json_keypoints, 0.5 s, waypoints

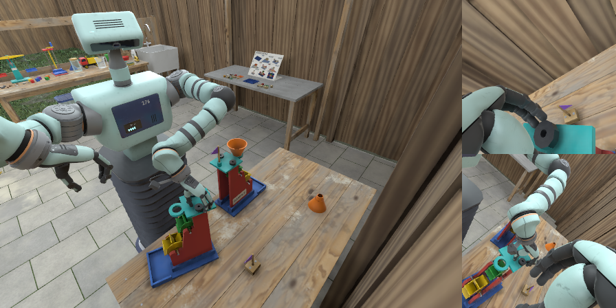R 437 -282 561, -9 -2 -100, 9 100 -3, 34, tips 13 16 104, 20 63 105, 6 62 105. L 465 -50 302, 0 -1 -100, -92 -40 0, 42, tips 13 -12 105, 20 -67 106, 6 -68 105. Base. Camera 886 -314 867, -57 58 -59, 73 69 -3
{"right": {"points": [447.9, -279.1, 680.4, 434.6, -308.8, 561.8, 439.3, -255.4, 560.0], "thumb": [13.3, 16.1, 104.4], "index": [19.7, 62.7, 105.2], "middle": [5.7, 62.0, 105.3]}, "left": {"points": [464.5, -48.4, 422.4, 436.3, -62.5, 302.4, 493.6, -37.6, 302.3], "thumb": [12.7, -12.2, 104.6], "index": [19.9, -66.7, 105.6], "middle": [5.6, -67.8, 104.8]}, "base": [0.0, 0.0, 0.000]}

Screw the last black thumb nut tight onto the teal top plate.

{"right": {"points": [447.8, -279.0, 680.4, 434.5, -308.8, 561.8, 439.2, -255.3, 560.0], "thumb": [13.2, 16.2, 104.4], "middle": [5.7, 62.1, 105.3]}, "left": {"points": [463.7, -46.8, 422.6, 443.3, -57.5, 302.6, 485.1, -39.3, 302.6], "thumb": [12.9, -20.5, 104.5], "index": [19.9, -56.4, 105.5], "middle": [5.6, -58.2, 105.6]}, "base": [0.0, -0.1, 0.000]}
